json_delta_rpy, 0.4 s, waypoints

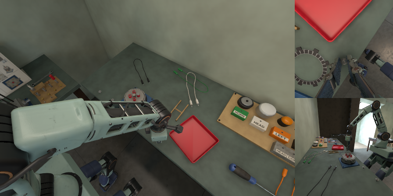R 448 -132 31, 0 0 -100, -69 -72 0, 17. Base. Camera 316 -253 689, 35 41 -84, 66 -75 -9

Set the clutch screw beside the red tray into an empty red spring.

{"arm": {"position": {"x": 2.2, "y": 7.3, "z": 46.2}, "grip": 0.00}}
